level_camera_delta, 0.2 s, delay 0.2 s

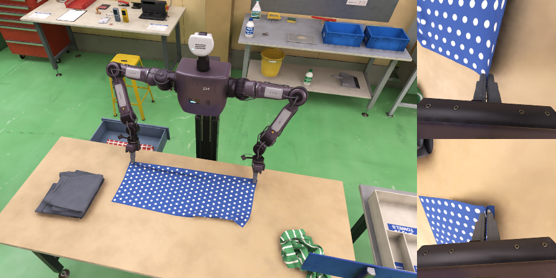R -462 1377 1139, -8 89 -45, 18 45 87, 2. L 290 1377 992, -9 89 -45, 6 45 89, 2. Base. Camera 2217, 1 72 70, 100 -1 0

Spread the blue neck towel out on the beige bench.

R508503544507500499502 L508501543507495501498 B500500500
